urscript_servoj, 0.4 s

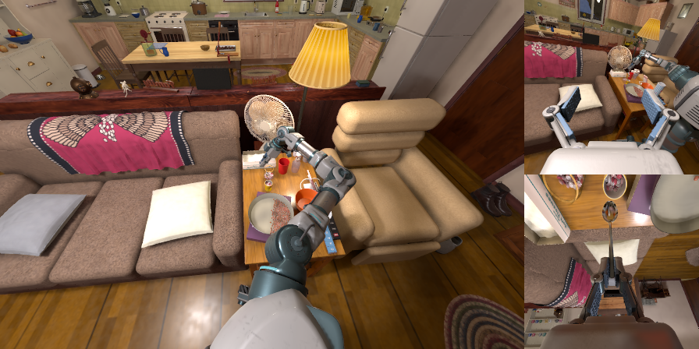R joints 113 119 -100 87 -75 79 124, 258 -698 227, 46 20 -87, -38 92 1, 8. L joints 57 43 -8 100 -53 78 -26, 476 194 531, 6 -100 -7, -98 -7 17, 96. Torso joints 297. Base. Head -72 50. Camera 60 -75 916, 20 -61 -77, -95 -31 0
servoj([1.9784, 2.0844, -1.7475, 1.5196, -1.3048, 1.3710, 2.1710]) # right
rq_move(235) # right
servoj([0.9882, 0.7477, -0.1455, 1.7437, -0.9283, 1.3681, -0.4506]) # left
rq_move(0) # left
set_torso([0.297])
set_base([0.000, 0.000, 0.0000])
set_head([-1.2590, 0.8741])

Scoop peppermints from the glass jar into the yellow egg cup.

servoj([1.9764, 1.9182, -1.7638, 1.1948, -1.3032, 1.3645, 2.1362]) # right
rq_move(255) # right
servoj([0.9917, 0.7485, -0.1452, 1.7453, -0.9276, 1.3677, -0.4474]) # left
set_torso([0.295])
set_head([-1.2572, 0.8739])
